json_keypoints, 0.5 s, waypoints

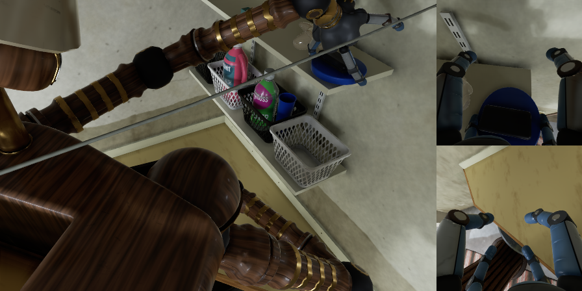R 505 -86 380, 27 53 -81, -17 -80 -58, 94, tips 0 -57 179, 57 0 179, 0 57 179, -56 0 179. L 723 -488 1015, 67 -49 -56, -11 -81 58, 195, tips 0 109 178, 101 0 182, 3 -118 174, -117 3 174. Camera -179 -361 1395, 69 20 -69, 30 -95 2
{"right": {"points": [472.6, -148.8, 476.5, 514.5, -40.1, 412.7, 495.4, -130.9, 346.9], "thumb": [0.0, -56.7, 178.9], "index": [56.5, 0.0, 178.7], "middle": [0.0, 56.6, 178.7], "ring": [-56.5, 0.0, 178.7]}, "left": {"points": [643.6, -428.3, 1082.5, 711.6, -574.4, 1078.0, 735.2, -400.8, 952.7], "thumb": [0.0, 108.6, 178.3], "index": [100.7, 0.0, 181.9], "middle": [2.9, -117.5, 173.6], "ring": [-116.6, 2.7, 174.0]}}

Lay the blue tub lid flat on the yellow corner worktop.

{"right": {"points": [472.5, -148.6, 476.6, 514.4, -40.0, 412.7, 495.3, -130.9, 347.0], "thumb": [0.0, -57.2, 178.8], "index": [56.8, 0.0, 179.0], "middle": [0.0, 56.8, 179.0], "ring": [-56.7, 0.0, 179.0]}, "left": {"points": [644.1, -426.1, 1082.9, 712.3, -570.7, 1077.3, 735.4, -400.4, 954.1], "thumb": [0.0, 108.5, 178.4], "index": [100.3, 0.0, 182.0], "middle": [0.3, -113.5, 175.5], "ring": [-112.1, 0.5, 176.1]}}
